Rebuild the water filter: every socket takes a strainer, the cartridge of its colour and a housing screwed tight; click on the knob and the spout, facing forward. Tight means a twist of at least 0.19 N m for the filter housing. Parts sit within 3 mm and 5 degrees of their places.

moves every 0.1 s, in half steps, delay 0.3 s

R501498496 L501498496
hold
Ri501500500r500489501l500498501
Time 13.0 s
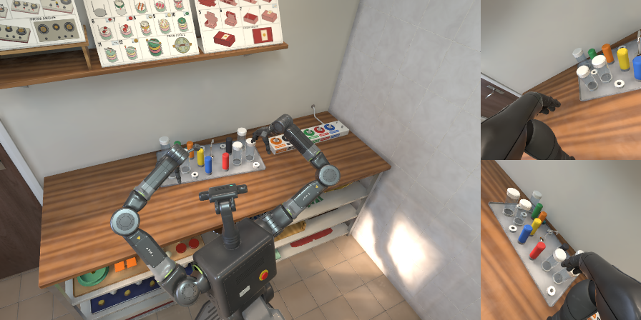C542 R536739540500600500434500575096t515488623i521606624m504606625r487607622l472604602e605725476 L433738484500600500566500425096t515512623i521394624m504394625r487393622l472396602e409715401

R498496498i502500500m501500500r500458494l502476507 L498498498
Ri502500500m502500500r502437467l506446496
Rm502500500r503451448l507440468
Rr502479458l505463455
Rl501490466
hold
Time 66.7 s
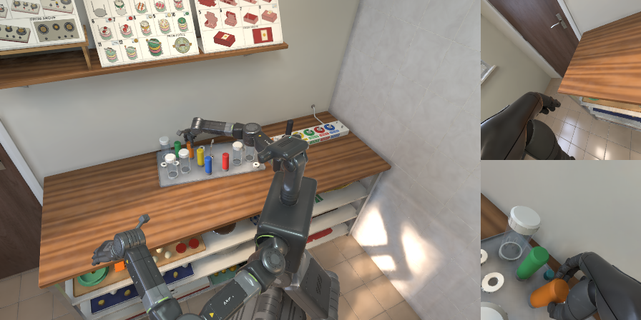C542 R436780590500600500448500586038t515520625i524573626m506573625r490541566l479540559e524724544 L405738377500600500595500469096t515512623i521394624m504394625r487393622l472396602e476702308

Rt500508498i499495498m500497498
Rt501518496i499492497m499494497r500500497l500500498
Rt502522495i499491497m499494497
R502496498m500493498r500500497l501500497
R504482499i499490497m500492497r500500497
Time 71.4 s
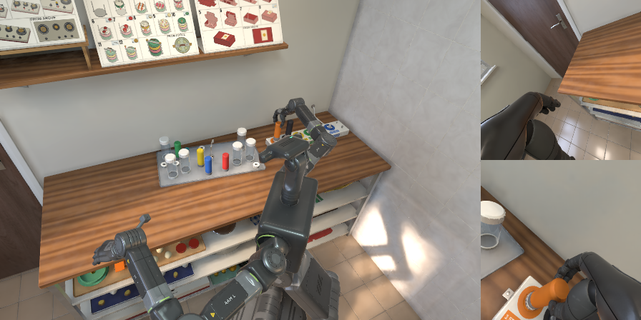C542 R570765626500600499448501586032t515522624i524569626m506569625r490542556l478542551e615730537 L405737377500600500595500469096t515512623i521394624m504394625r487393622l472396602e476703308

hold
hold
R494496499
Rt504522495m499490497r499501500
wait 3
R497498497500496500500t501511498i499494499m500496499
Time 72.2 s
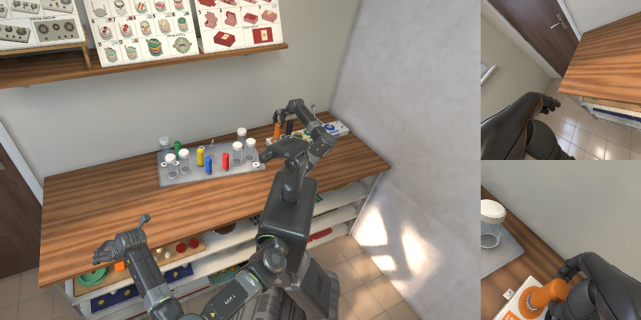C542 R570766626500600499448500586031t516522624i524569626m506568625r490543556l478542551e615730537 L405737377500600500595500469096t515512623i521394624m504394625r487393622l472396602e476703308

R497498497500494500500t499500500i501500500m501500500
R498496500500492500500t500499500i500501500m500501500
R498496500500492500500t500499500i500502500m500502500
R498496500500492500500t500499500i499502500m500502500
R495494497500494500500t500498500i500503500m500503500
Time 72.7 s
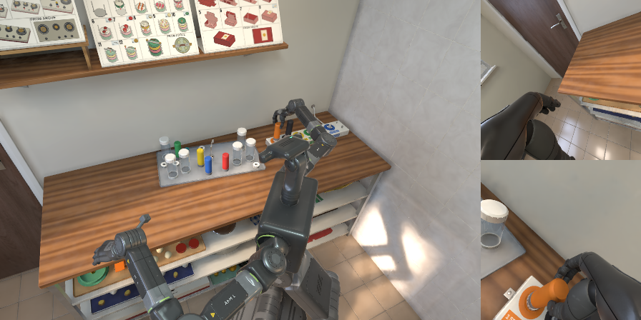C542 R570766626500600499446501584034t516520625i524570626m506569625r489543556l478542551e615730537 L405737377500600500595500469096t515512623i521394624m504394625r487393622l472396602e476703308

R482482490t499493500i500508500m500508500r500498503l501498502
R463468481500498500500t499489500i500513500m500513500r501497504l501498503
R434464467t499486500i500515500m500516500r500498506l501498505
R408470455500498498500t499491500l500499503
R385482445
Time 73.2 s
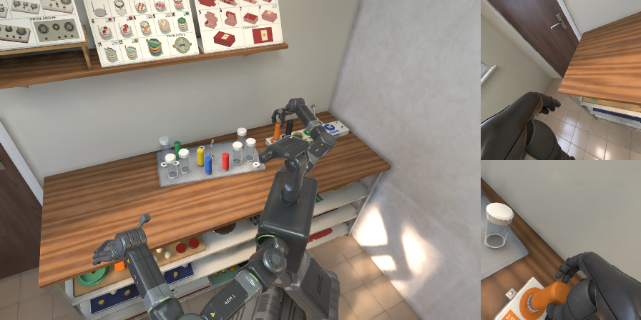C542 R568764625500600499442500581046t516515625i524577626m506576626r490541558l478540552e615730538 L405737377500600500595500469096t515512623i521394624m504394625r487393622l472396602e476703308

R376492441500498500500r500500502l500500502e478494517
R371500438500496500500m501500500
R369500437r500500502
R369502435r500500502l501500502
R369502435500498502500
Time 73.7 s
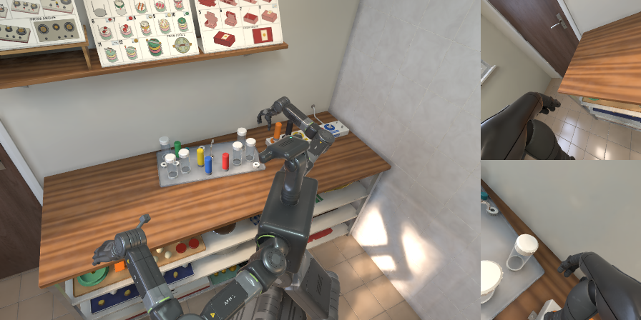C542 R543759613500600500441500580070t515504625i524589626m506589626r490540563l478539557e612727540 L405737377500600500595500469096t515512623i521394624m504394625r487393622l472396602e476703308

R369502435
R369502435500496500500
R371500438
R369502435
R372502438500498500500
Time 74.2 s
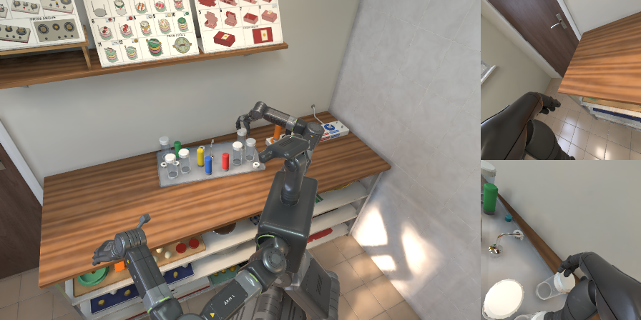C542 R512760597500600500439500579070t515504625i524589626m507589626r490540566l479539559e600722547 L405737377500600500595500469096t515512623i521394624m504394625r487393622l472396602e476703308

R371502436
R371500438500498502500e386472515 Le500502500
R371500436500498502500
R372498438
R371502436500496500500
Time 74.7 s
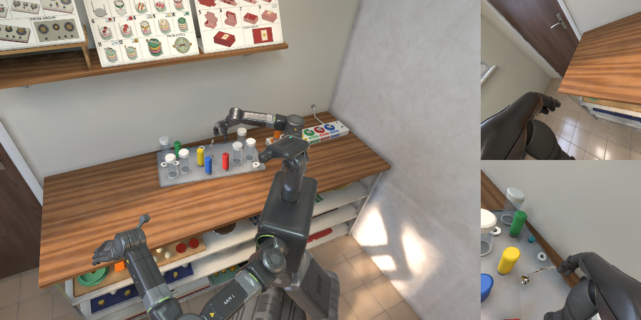C542 R483761583501600500438501578070t515504625i524589626m507589626r490540566l479539559e577717554 L405737377500600500595500469096t515512623i521394624m504394625r487393622l472396602e476703308

R373502436
R375502437
R375502437502498502500e376488458
R377502437
R384502441502498502500
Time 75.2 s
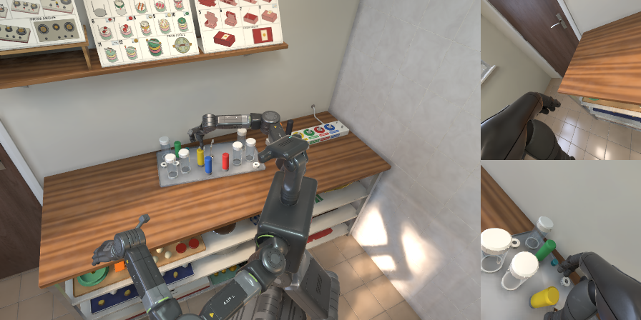C542 R447762566501600499436501577070t515504625i524589626m507589626r490540566l479539559e546711553 L405737377500600500595500469096t515512623i521394624m504394625r487393622l472396602e476703308

R399506448500498500500
R426506463
R452506477
R477502491
hold
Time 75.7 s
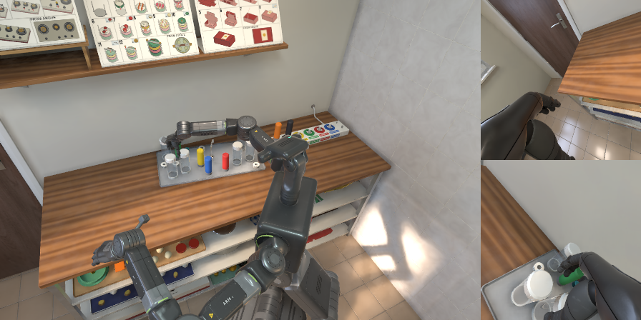C542 R419763551501600499434501576070t515504625i524589626m507589626r490540566l479539559e516711539 L405738377500600500595500469096t515512623i521394624m504394625r487393622l472396602e476703308

R504498501
R504498501
hold
hold
hold
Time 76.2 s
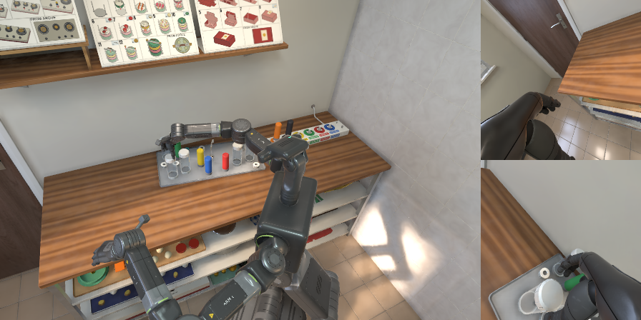C542 R414764549501600500434501576070t515504625i524589626m507589626r490540566l479539559e510712534 L405737377500600500595500469096t515512623i521394624m504394625r487393622l472396602e476703308

R506498501
hold
hold
R502498500
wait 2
R502514500
R502528500
R502538502
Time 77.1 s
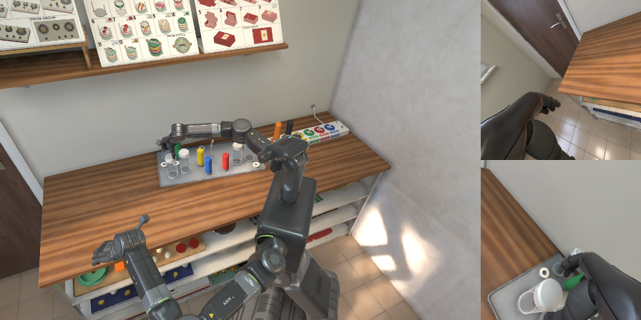C542 R415764549501600500435501576070t515504625i524589626m507589626r490540566l479539559e510712534 L405738377500600500595500469096t515512623i521394624m504394625r487393622l472396602e476703308

R502532502
R502520500
hold
hold
hold
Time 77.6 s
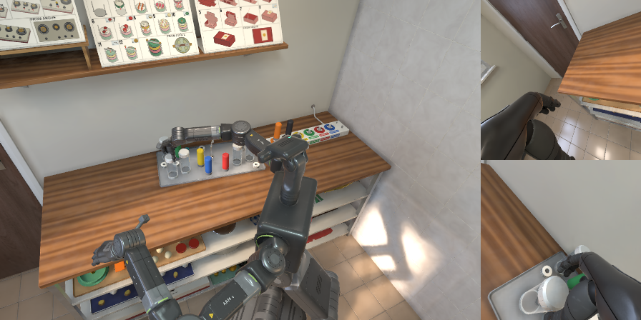C542 R414771549501600500434501576070t515504625i524589626m507589626r490540566l479539559e510715534 L405738377500600500595500469096t515512623i521394624m504394625r487393622l472396602e476703308

Rt500502500i500497500m500495500
hold
Rm500495500
Rt500502500i500497500m500495500
Rm500495500
Rt500502500i500497500m500495500
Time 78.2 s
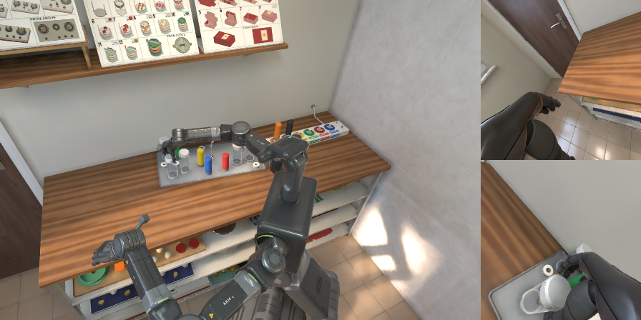C542 R414772549501600500434501576066t515505625i524587626m507585626r490540566l479539559e510716534 L405738377500600500595500469096t515512623i521394624m504394625r487393622l472396602e476703308

Rt500502500i500497500m500495500
Rt500502500i500496500m500494500
Rt500503500m500494500
Rt500498500i500496500m500500499
Ri500495499m500501499
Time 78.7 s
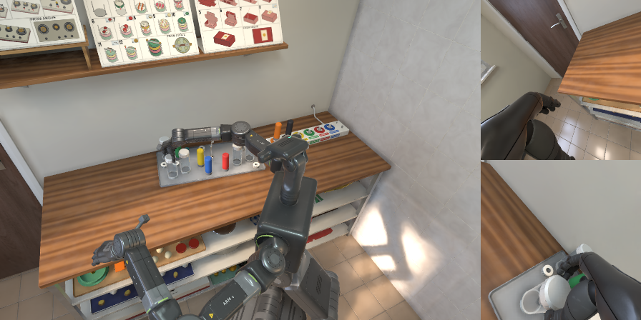C542 R414772549501600500434501576058t515508625i524583626m507578626r490540566l479539559e510716534 L405738377500600500595500469096t515512623i521394624m504394625r487393622l472396602e476703308

Ri500494499
Rt500498500i500494500
hold
Rt500504500i500499500m500498500
Rt501517499i499495498m499493498r500501498l500500498
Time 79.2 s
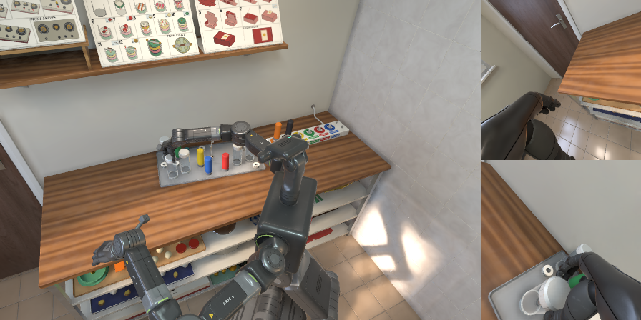C542 R414772549501600500434501576056t515506625i524576625m507577625r490540566l479539559e510716534 L405738377500600500595500469096t515512623i521394624m504394625r487393622l472396602e476703308

Rt502528497i499489497m499488497r500500497
Rt502528497i498486497m500488497r500500497l501500497
R504484501t502529495i498482496m500485496r500500497
R504462501t501529495m500485496r500500497l501501498e500480500
R502428500r500500497l500500498e503460497
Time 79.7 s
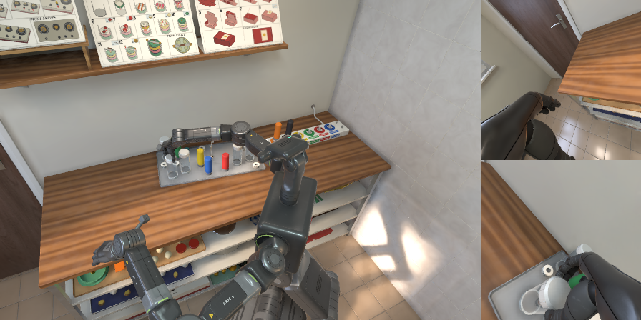C542 R414772549501600500434501576051t515509625i524574625m506575624r490541564l479539558e510716534 L405738377500600500595500469096t515512623i521394624m504394625r487393622l472396602e476703308

R504396501500498500500i498484497l500500498
R505368503r500501497l500500498
R509360506500498500500
R512354509500496500500r500501498l500501498
R519352515500492500500e505436485
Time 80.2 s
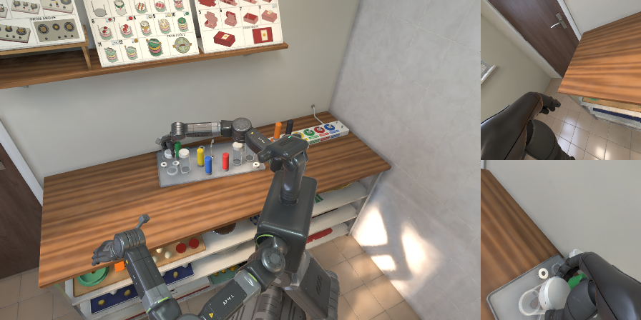C542 R415763550500600500434501576050t515508625i524573625m506574625r490540560l479539554e511709534 L405737377500600500595500469096t515512623i521394624m504394625r487393622l472396602e476702308

R541378536500486500500
R573426566500474500500r500501499l500501499
R600466592500464500500
R612488603500460500500
R609492598500460500500r499501499l500501500
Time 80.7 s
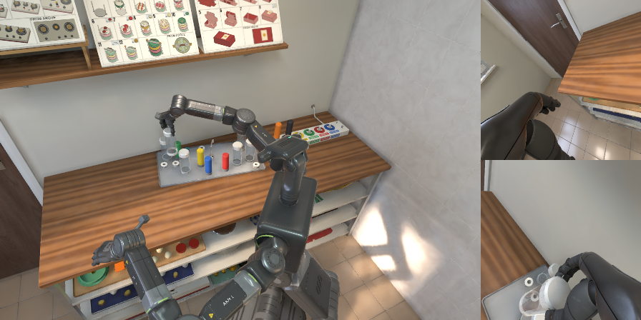C542 R418726553500600500430500571050t515509625i523573626m506574625r490541557l478540552e513695533 L405738377501600500595499469096t515512623i521394624m504394625r487393622l472396602e476703308

R599494588500462500500e581516539
R579494569500470500500
R556494550500478500500
R533494526500486500500
R516496512
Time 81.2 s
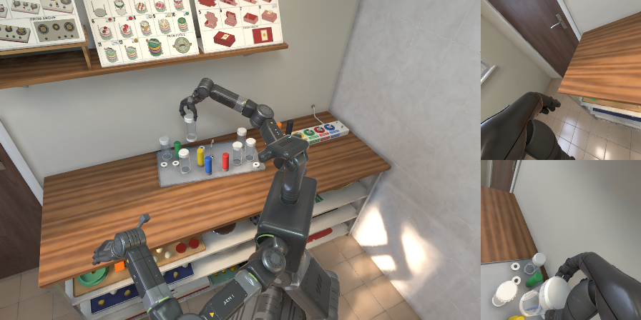C542 R443721576500600500411500546050t515509625i523573626m506574625r490543556l478542551e536699548 L405737377500600500595500469096t515512623i521394624m504394625r487393622l472396602e476703308

hold
R502498498
hold
B500500499
B497496489
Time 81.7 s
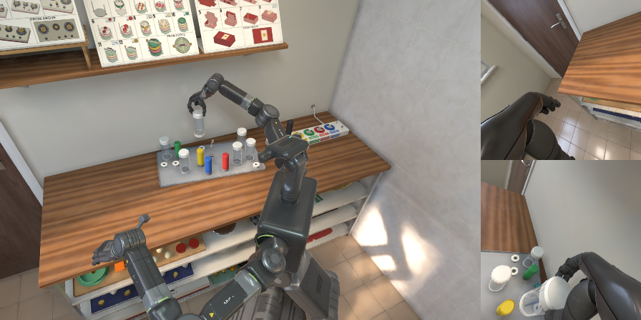C542 R451721584500600500407500536050t515509625i523573626m506574625r489543556l478542551e541700550 L405738377500600500595500469096t515512623i521394624m504394625r487393622l472396602e476703308

R502496498 B491490472
B484483455
B480479444
B479478440
B482480446
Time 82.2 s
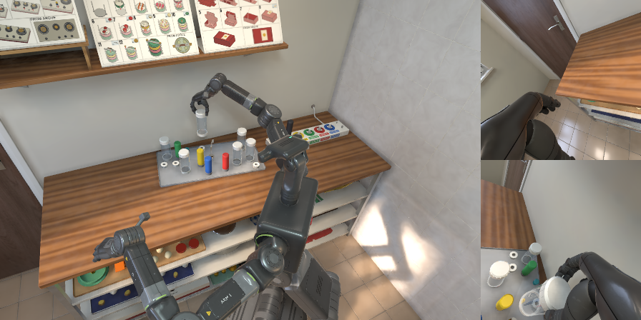C542 R457721587501600500408501539050t515509625i523573626m506574625r489543556l478542551e548700551 L404738383501600500594499466096t515512623i521394624m504394625r487393622l472396602e474703312

B486484458
B493492477
B497496487
B496492481
B492484463
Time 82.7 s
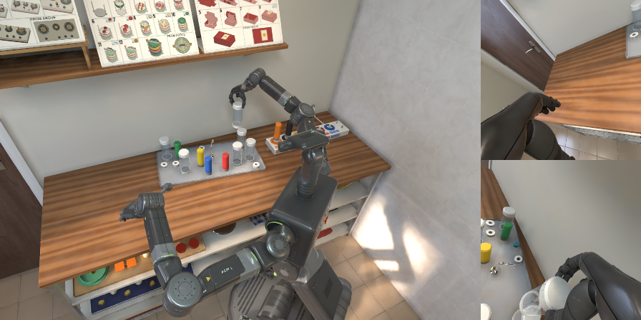C542 R507721610500600500417500556050t515509625i523573626m506574625r489543556l478542551e586700556 L415737419500600499586500449096t515512623i521394624m504394625r487393622l472396602e468703335

B488477447
B485474439
B485475441
B489479452
B493486468
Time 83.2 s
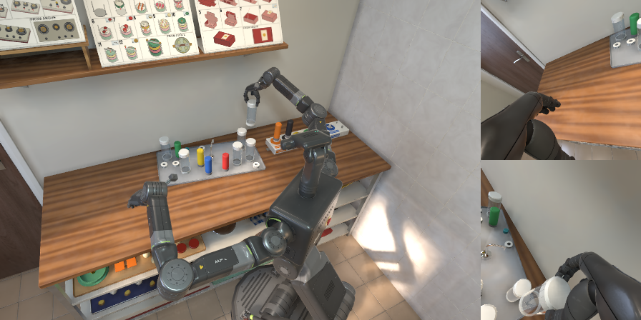C542 R531721618501600500424501565050t515509625i523573626m506574625r489543556l478542551e606701557 L419738438501600500580499440096t515512623i521394624m504394625r487393622l472396602e465703350

B497495487
hold
hold
hold
hold
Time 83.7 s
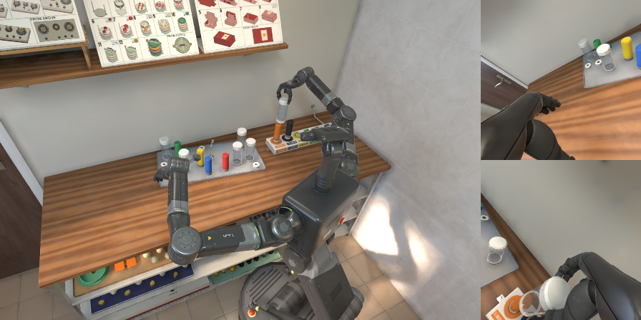C542 R572721627500600500434500575050t514509625i523573626m506574625r489543556l478542551e635700554 L434737466500600499570500428096t515512623i521394624m504394625r487393622l472396602e464703371

hold
hold
hold
hold
hold
